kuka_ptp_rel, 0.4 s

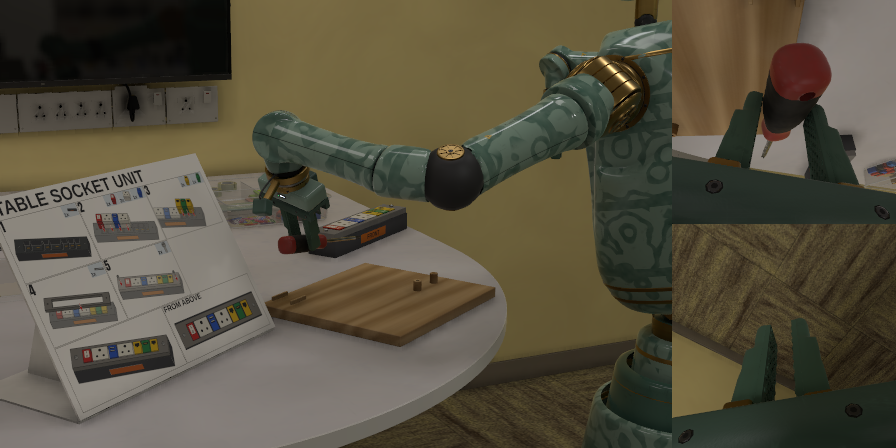R joints 97 77 -87 86 -126 107 141, 482 -528 123, -2 -1 -100, -23 97 0, 13. L joints 51 65 -26 79 -122 113 47, 516 452 113, 11 -45 -88, 98 -12 18, 33. Torso joints 228. Base. Camera -488 1837 545, 55 -80 -23, -83 -56 0

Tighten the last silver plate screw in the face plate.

R: PTP_REL {A1 0.02, A2 0.05, A3 0.01, A4 0.09, A5 -0.01, A6 0.02, A7 0.03}
L: PTP_REL {A1 14.06, A2 -2.66, A3 -11.27, A4 6.79, A5 -9.69, A6 8.68, A7 -5.78}
L: GRIP(23.1)
